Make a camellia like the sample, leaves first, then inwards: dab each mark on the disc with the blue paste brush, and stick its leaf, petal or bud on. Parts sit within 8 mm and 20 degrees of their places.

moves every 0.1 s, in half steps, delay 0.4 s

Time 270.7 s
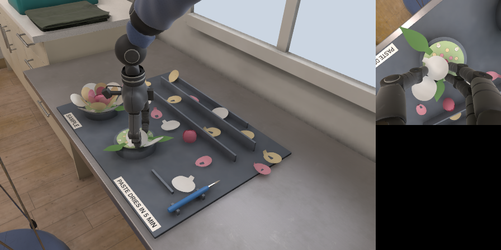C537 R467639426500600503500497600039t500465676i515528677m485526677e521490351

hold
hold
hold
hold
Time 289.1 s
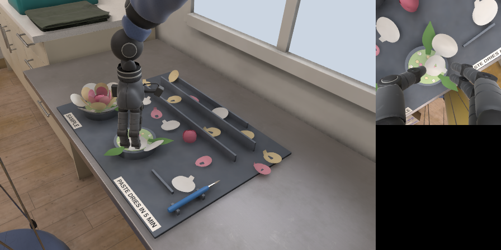C537 R465636422499600496494496400056t500460677i515539678m485539678e522489355

R497506499
hold
hold
Rt500504500i500496500m500496500
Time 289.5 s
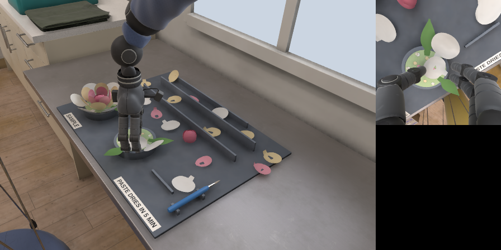C537 R465640422500600496495496400056t500460677i515539678m485539678e522491356

Rt500511500i500488500m500489500
R497498499t500503500i500498500m500497500
Rt500502500i500498500m500498500
Rt500501500i500499500m500499500
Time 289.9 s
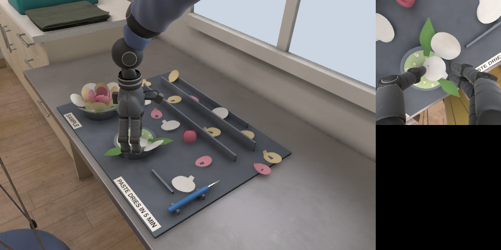C537 R465641421500600496495496400056t500460677i515539678m485539678e522491357

Rt500505499i500495499m500496499
Rt500503500i500497500m500496500
Rt500501500i500499500m500499500
Rt500503500i500498500m500498500
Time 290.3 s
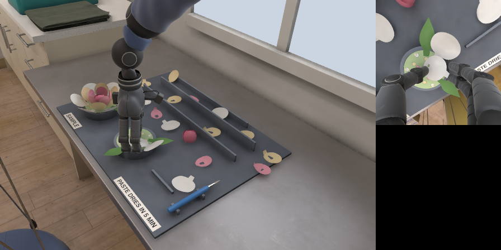C537 R465641421500600496495496400045t500466677i515533678m485533678e522491357

Rt500504499i500497499m500497499
hold
Ri500496499
hold
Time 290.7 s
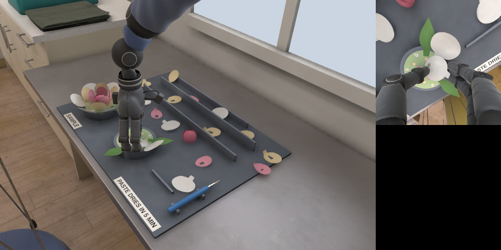C537 R465641421500600496495496400039t500468676i515531678m485530678e522491357

R497494499i500497500
R497492499t500503499
R498488501t500502500m500498500
R496486502t500501501i500498501m500499501
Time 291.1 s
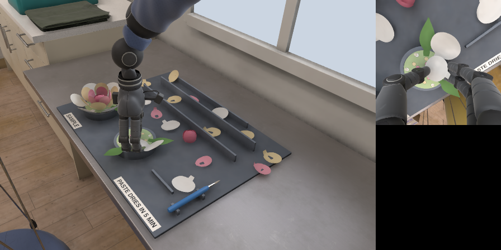C537 R465641421500600496495496400037t500470676i515530678m485528677e522491357

R496488500t500503501i500496501m500497501
Rt500503501m500497501
Rt500504500i500495500m500495500
Rt500505500i500494500m500495500
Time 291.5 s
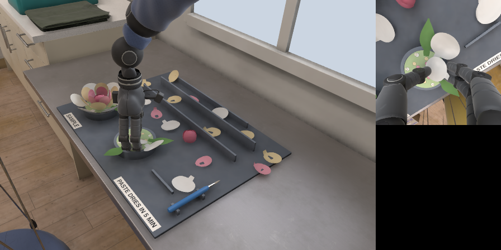C537 R465641421500600496495496400032t500472676i515527677m485527677e522490357

Rt500505500i500494500m500495500
Rt500505500i500494500m500495500
Rt500505500i500494500m500495500
Rt500505500i500494500m500495500
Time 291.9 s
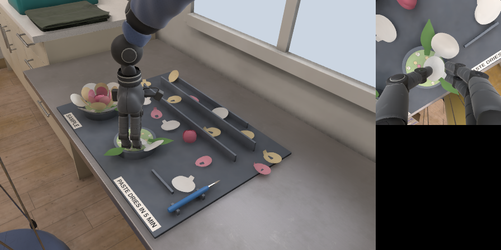C537 R465639421500600496495496400026t500475677i515524678m485524678e522490356

Rt500505500i500494500m500495500
Rt500505500i500494500m500495500
Rt500505500i500494500m500499500
Rt500505500i500500499
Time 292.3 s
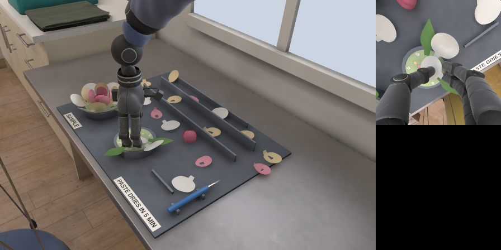C537 R465639421500600496495496400012t500482676i515516678m485518678e522490356

R498496501t500498500i500504499
R498490501t500487499i500514499m500509499
R497482499t500483500i500516500m500512500
R497474499m500511500
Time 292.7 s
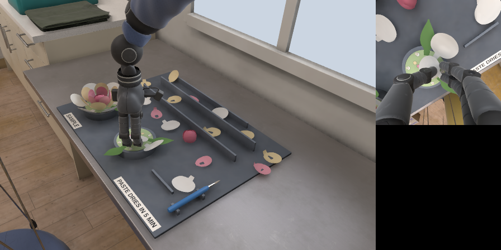C537 R465639421500600496495496400004t500486677i515511679m485515679e522490356

R498470501500502500500t500498500i500503500m500502500
R496474502502520499500t500497500i500503500m500503500
R497484503501544497500t500497500i500503500m500503500
R498490505501562497500
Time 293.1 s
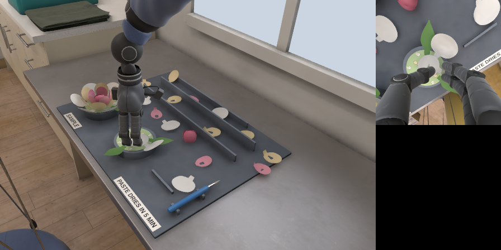C537 R465638421500600496495496400019t500478676i515520678m485520678e522489355

R499494507502570499500t500497500i500503500m500503500e498496494
R498496505502576499500
R498496505502576499500t500498500i500502500m500502500
R495498504502576499500
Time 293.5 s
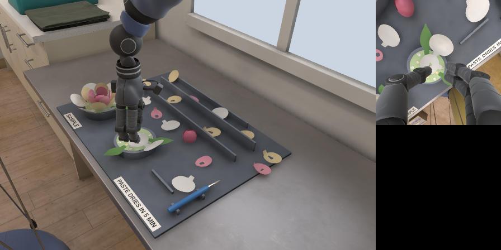C537 R465633422500600497480497402031t500472677i515526678m485526678e522488353

R496498506502576499500t500498500i500502500m500502500
R499498507502578499500t500499500e498500494
R498498505502576499500t500499500i500502500m500502500
R496498506502576499500t500499500
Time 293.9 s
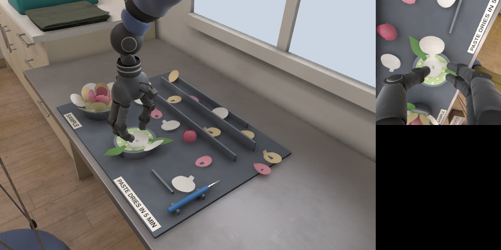C537 R465632423499600498437498422037t500469677i515529678m485529678e522488352

R495500504503576501500t500498500i500502500m500502500
R498500505503576501500e496502491
R498500505501576502500t500498500i500502500m500502500
R496498506501578502500i500501500
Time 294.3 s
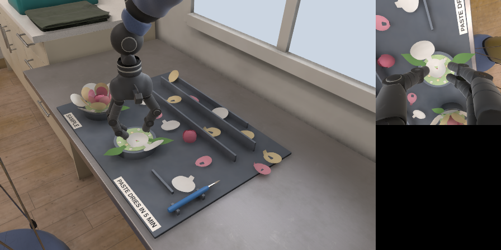C537 R465633425499600500403499474040t500468677i515531678m485531678e522488352

R496500506503578501500t500498500i500502500m500502500e498500490
R498500505503578501500i500501500
R499500507503576501500i500502500
R497502503502568504500i500501500
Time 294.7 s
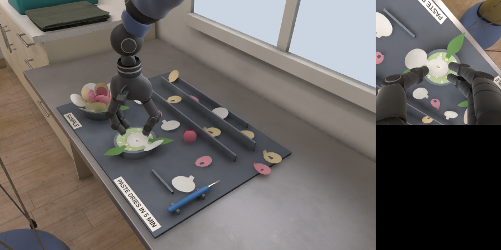C537 R465633426499600501405499530044t500466677i515533678m485533678e521490351

R497502503502560504500
R497500503501546502500
R497500503500534500500e501498497
R496500502500520500500
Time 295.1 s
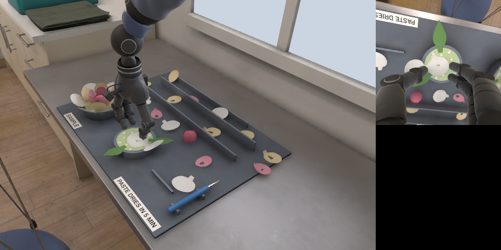C537 R465634427499600503436498577048t500464677i515534678m485534679e521490350

hold
R497498499500502500500
hold
hold
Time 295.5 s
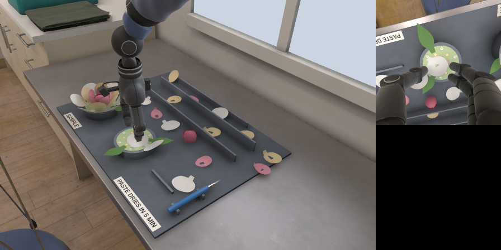C537 R465635428499600503467496594048t500464677i515535678m485535679e521491350

hold
R500506506502496499500
R504516509502494499500
R502520506500494500500
R498520501
